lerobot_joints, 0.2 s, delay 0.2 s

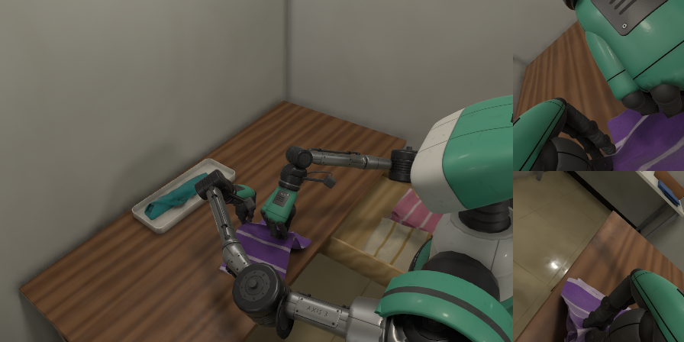R joints 61 34 -51 99 84 -79 -38, 475 -37 885, -1 -1 -100, 1 100 -1, 0, tips 13 35 126, 23 45 124, 6 48 126, -10 43 56, -22 42 51. L joints 83 11 -69 53 97 -71 -57, 600 -36 885, 1 -1 -100, 0 100 -1, 0, tips 15 -37 125, 26 -49 125, 7 -48 126, -10 -43 56, -22 -42 51. Torso joints 221. Base. Camera 80 603 1708, 47 -63 -62, -82 -57 -4
{"right_j1.pos": 60.7, "right_j2.pos": 33.9, "right_j3.pos": -51.1, "right_j4.pos": 99.1, "right_j5.pos": 83.6, "right_j6.pos": -79.3, "right_j7.pos": -38.3, "right_grip.pos": 0, "right_thumb_x.pos": 13.3, "right_thumb_y.pos": 34.7, "right_thumb_z.pos": 125.5, "right_index_x.pos": 23.5, "right_index_y.pos": 45.0, "right_index_z.pos": 123.8, "right_middle_x.pos": 6.3, "right_middle_y.pos": 47.9, "right_middle_z.pos": 125.6, "right_ring_x.pos": -10.0, "right_ring_y.pos": 42.6, "right_ring_z.pos": 56.0, "right_little_x.pos": -21.7, "right_little_y.pos": 41.8, "right_little_z.pos": 51.0, "left_j1.pos": 83.1, "left_j2.pos": 11.1, "left_j3.pos": -69.4, "left_j4.pos": 52.6, "left_j5.pos": 97.5, "left_j6.pos": -71.2, "left_j7.pos": -56.5, "left_grip.pos": 0, "left_thumb_x.pos": 15.4, "left_thumb_y.pos": -36.5, "left_thumb_z.pos": 125.1, "left_index_x.pos": 26.3, "left_index_y.pos": -48.7, "left_index_z.pos": 125.0, "left_middle_x.pos": 6.8, "left_middle_y.pos": -48.3, "left_middle_z.pos": 126.0, "left_ring_x.pos": -9.8, "left_ring_y.pos": -43.3, "left_ring_z.pos": 55.7, "left_little_x.pos": -21.7, "left_little_y.pos": -41.7, "left_little_z.pos": 51.0, "t1.pos": 220.8, "forward.pos": 0.0, "left.pos": 0.0, "turn_left.pos": 0.0}

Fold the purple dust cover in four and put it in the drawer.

{"right_j1.pos": 64.2, "right_j2.pos": 33.5, "right_j3.pos": -49.3, "right_j4.pos": 100.4, "right_j5.pos": 85.7, "right_j6.pos": -82.9, "right_j7.pos": -35.2, "right_grip.pos": 0, "right_thumb_x.pos": 18.8, "right_thumb_y.pos": 68.6, "right_thumb_z.pos": 110.8, "right_index_x.pos": 19.2, "right_index_y.pos": 35.5, "right_index_z.pos": 119.2, "right_middle_x.pos": 4.0, "right_middle_y.pos": 34.1, "right_middle_z.pos": 117.2, "right_ring_x.pos": -10.2, "right_ring_y.pos": 42.9, "right_ring_z.pos": 55.8, "right_little_x.pos": -21.3, "right_little_y.pos": 41.7, "right_little_z.pos": 51.2, "left_j1.pos": 87.1, "left_j2.pos": 12.1, "left_j3.pos": -70.1, "left_j4.pos": 54.4, "left_j5.pos": 99.9, "left_j6.pos": -73.3, "left_j7.pos": -53.7, "left_grip.pos": 0, "left_thumb_x.pos": 18.5, "left_thumb_y.pos": -67.5, "left_thumb_z.pos": 111.4, "left_index_x.pos": 20.3, "left_index_y.pos": -36.9, "left_index_z.pos": 119.5, "left_middle_x.pos": 4.4, "left_middle_y.pos": -33.5, "left_middle_z.pos": 117.0, "left_ring_x.pos": -9.9, "left_ring_y.pos": -43.6, "left_ring_z.pos": 55.6, "left_little_x.pos": -21.3, "left_little_y.pos": -41.4, "left_little_z.pos": 51.3, "t1.pos": 220.7, "forward.pos": -0.1, "left.pos": 0.0, "turn_left.pos": 0.0}
